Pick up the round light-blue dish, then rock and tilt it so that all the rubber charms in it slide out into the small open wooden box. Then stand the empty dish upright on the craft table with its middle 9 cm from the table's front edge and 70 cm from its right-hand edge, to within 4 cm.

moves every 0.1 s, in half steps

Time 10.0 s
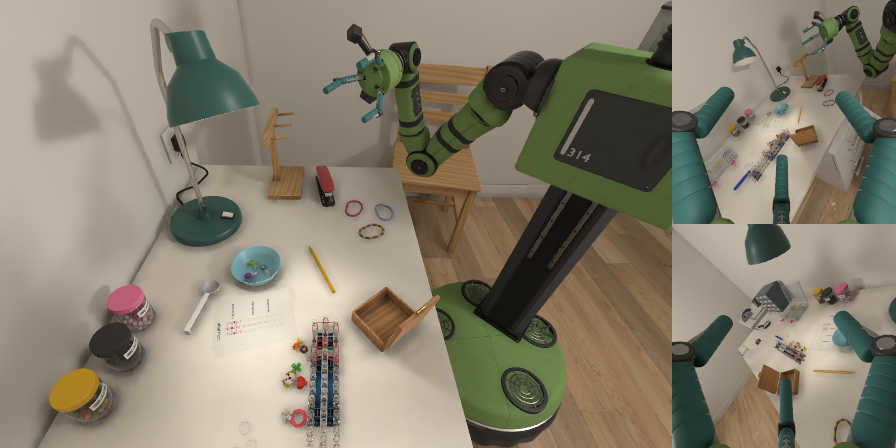C542 R505558408442507419420515558102e564619452 L581536283435507576575492565102e658579274

R500500500500500500496
R492508496506498501500
R482522489516496501492
R466540480528494502500
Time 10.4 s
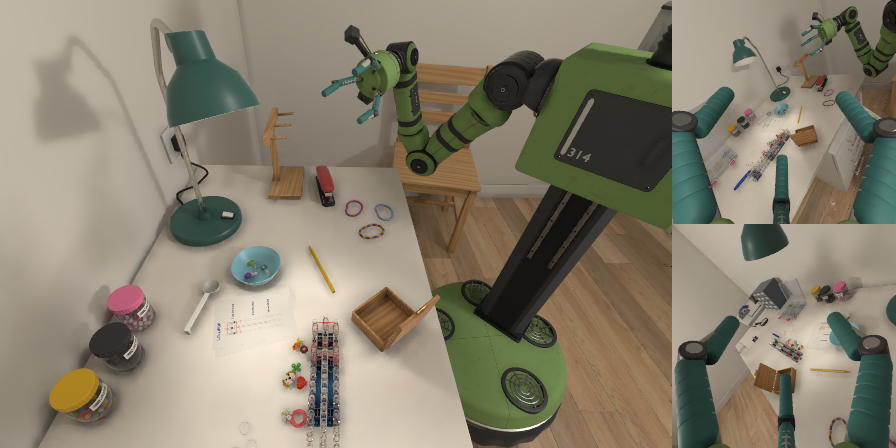C542 R503560407443511419419512558092e564618453 L581536283435507576575492565102e658579274

R452554471538492502493
R443564463544492502500
R439566458547490503493
R440566452550490503500
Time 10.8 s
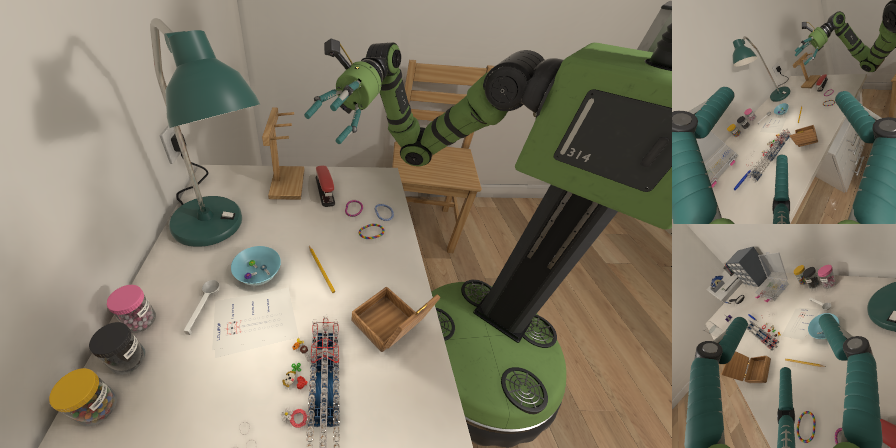C542 R495569401447528420417499555078e559613458 L581536283435507576575492565102e658579274

R441566449550490503493
R441564444550490503500
R445564439550490503494
R450564435550490503500
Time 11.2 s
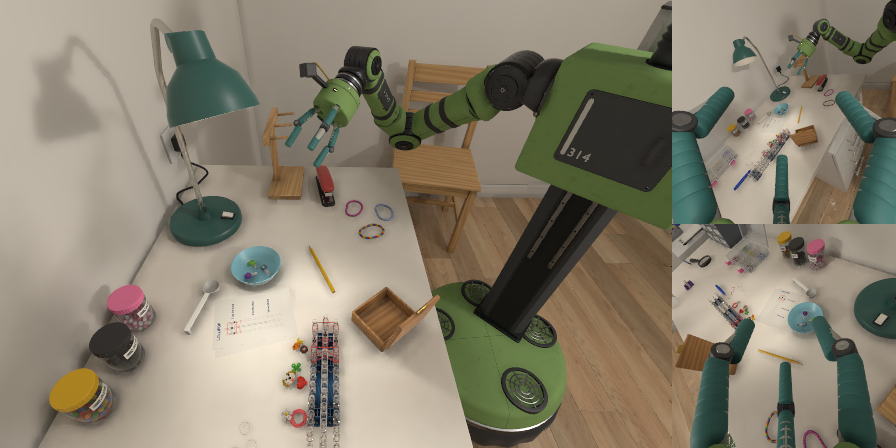C542 R484581390452552430413481546065e549603462 L581536283435507576575492566102e658579274

R458564432550490503493
R474564435548490505500
R496564436548490505493e437428489
R513566443548490505500e444438481
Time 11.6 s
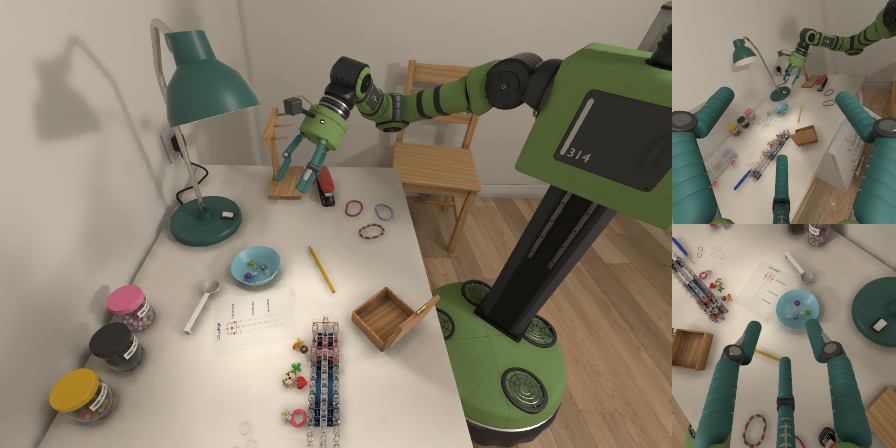C542 R480592379455570444411468532051e538591462 L581536283435507576575492566102e658579274

R523564451548490505494e449450468
R521566457548490505500e453470450
R514566462547490503493e459494434
R498566464547490503500
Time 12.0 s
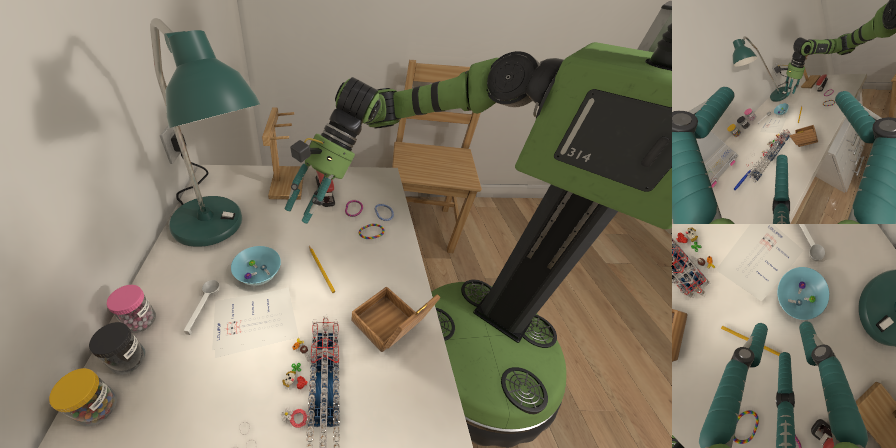C542 R483604372456582464410459517038e529585455 L581536283435507576575492566102e658579274

R484568465548490502494
R474568467550488503500
R469570471550488503497
R470562480542490504500
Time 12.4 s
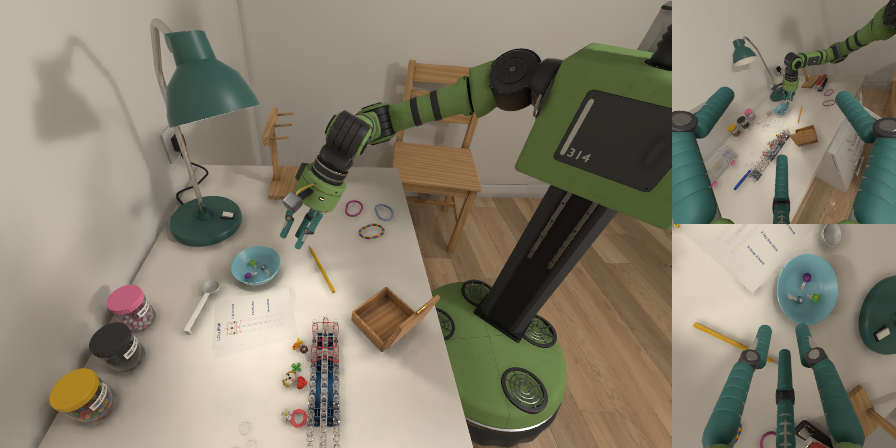C542 R479614367456588483410456501029e524588439 L581536283435507576575492566102e658579274

R475550489532492504500
R483532497520496503500
R493516500
hold
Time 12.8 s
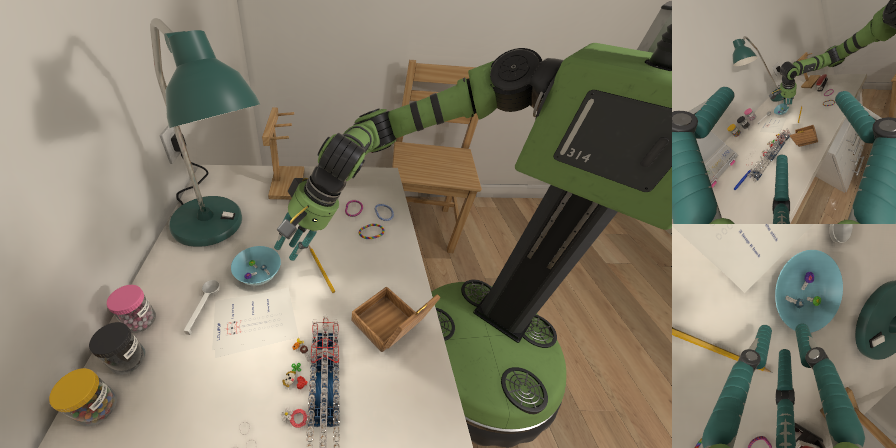C542 R476621366456589495411455491029e523589432 L581536283435507576575492566102e658579274

hold
R499504498500500500500
R491520494
R482538493
R477550492
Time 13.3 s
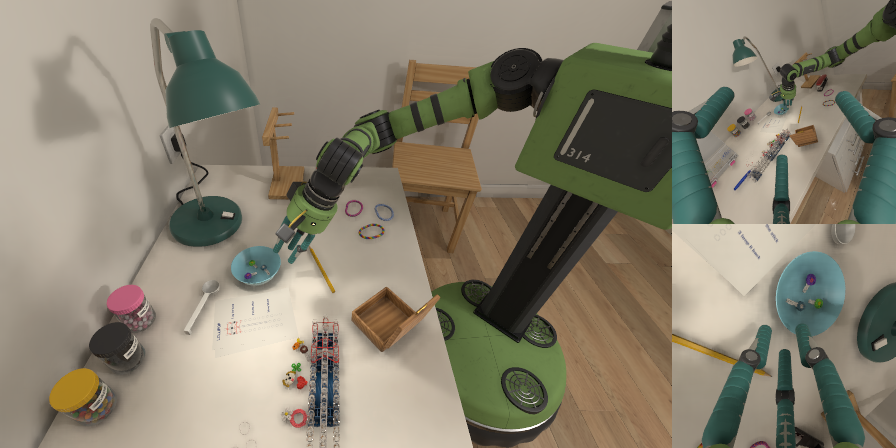C542 R475623365455589495411455491029e523590431 L581536283435507576575492565102e658579274

R474552495
R478542497
R486530498
R493516500
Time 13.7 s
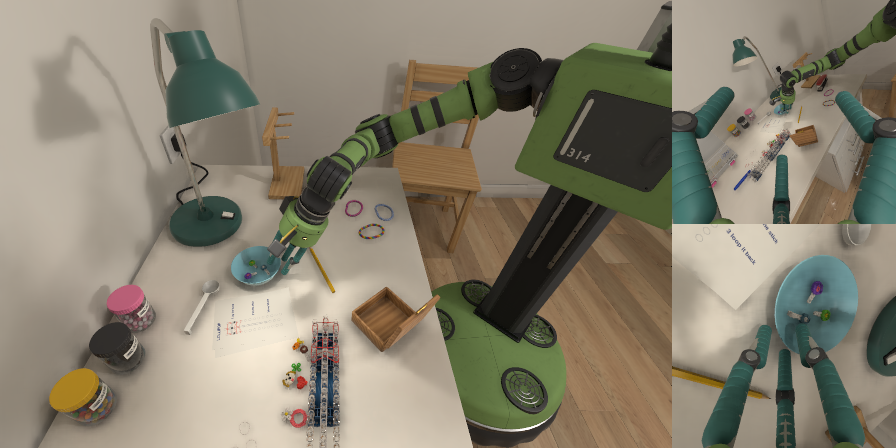C542 R470631364456590495411455491029e524591430 L581536283435507576575492565102e658579274

hold
hold
R498500501500500500471
R500500500
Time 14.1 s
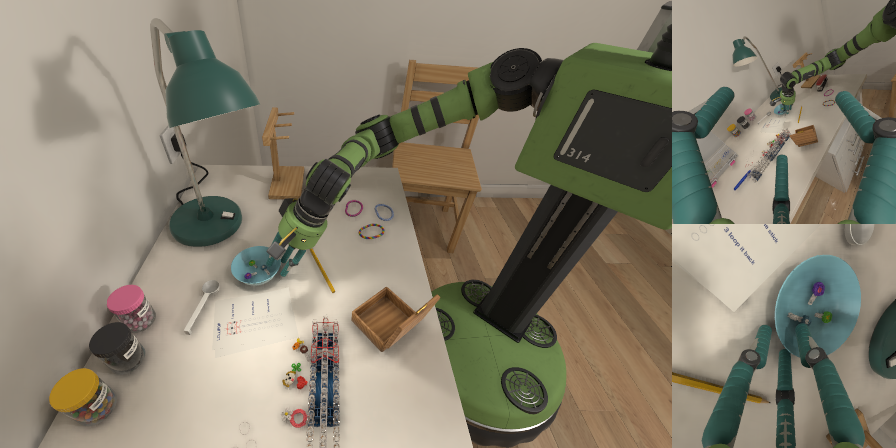C542 R470632364456589495411455491029e524592430 L581536283435507576575492565102e658579274

hold
hold
hold
hold
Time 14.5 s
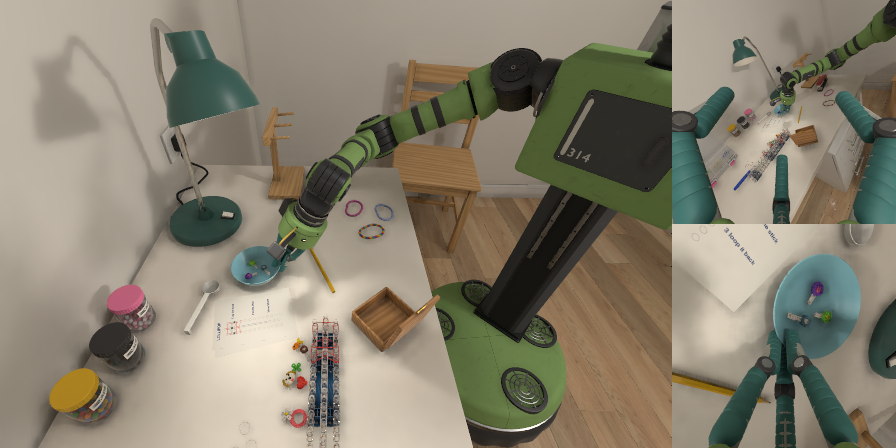C542 R470632364456589495411455491006e524592430 L581536283435507576575492565102e658579274

hold
hold
R502484499
R509466496
R533440484500502500500
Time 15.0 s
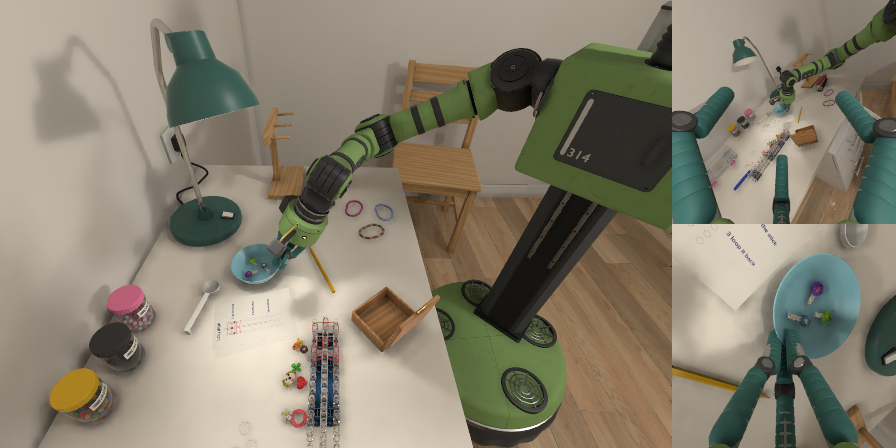C542 R471629364456589495411455491006e524591430 L581536283435507576575492565102e658579274

R562426472498504497500e487476485
R591426458491508492500e483468483
R608438451484510482500e482464486
R621454446478510474500e487476485
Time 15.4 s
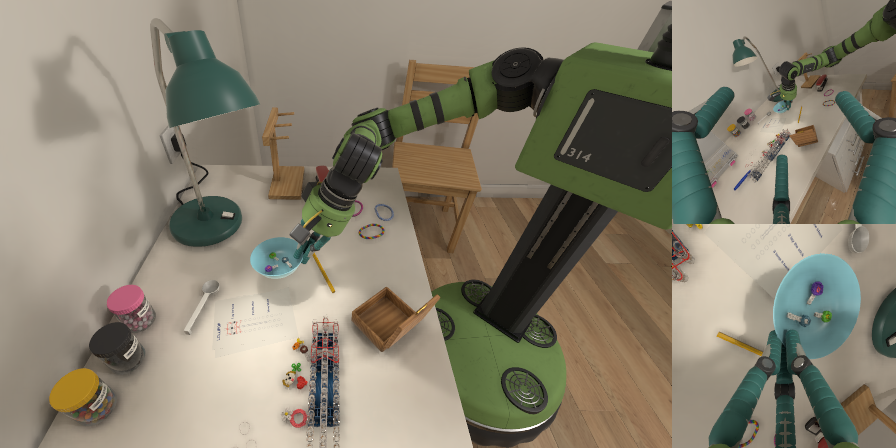C542 R486617357460591491408460497006e521586428 L581536283435507576575492565102e658579274

R627466444475508469500e491484484
R632474443472508466500e495494484
R632478443470510462500e501506482
R629484443469510461500
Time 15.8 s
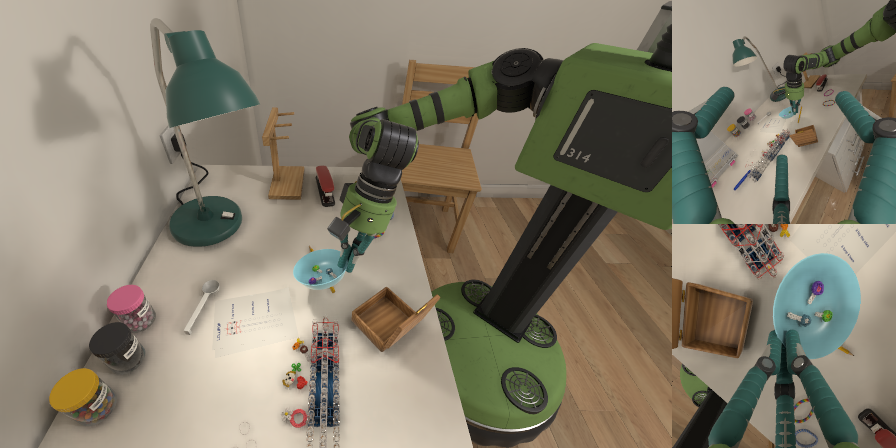C542 R507613347477595478403478507006e520585425 L581536283435507576575492565102e658579274

R626488445470508460500
R621494449470508460500
R613498452472506461500
R595502460475506466500
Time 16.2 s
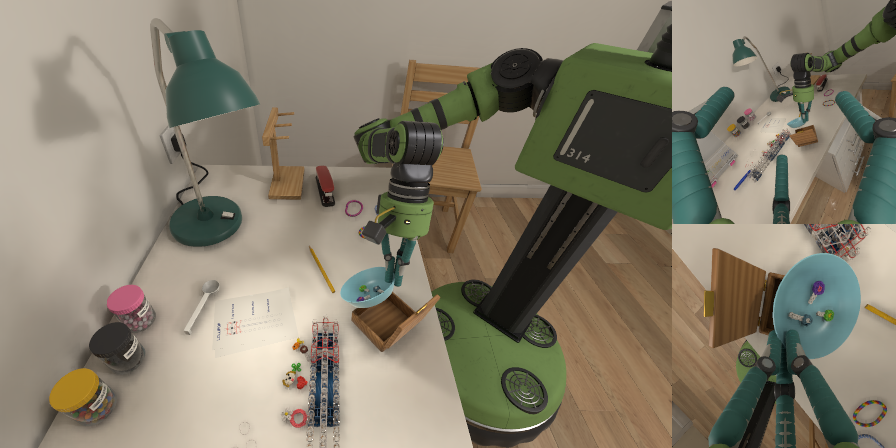C542 R527612338497592462401502514006e523590422 L581536283435507576575492565102e658579274

R570504471481504474500
R541502482488502484500
R518502491
hold
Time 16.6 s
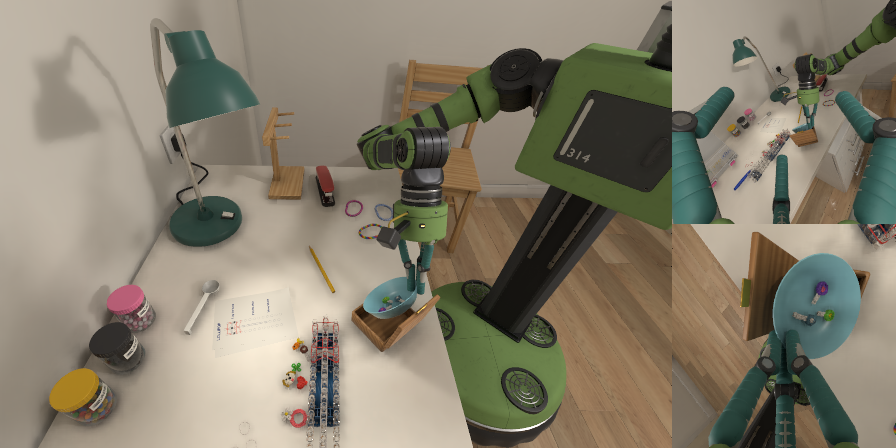C542 R534612336505590456402512514006e525594422 L581536283435507576575492565102e658579274

hold
hold
R499500498489506488500
R500500497481508477500
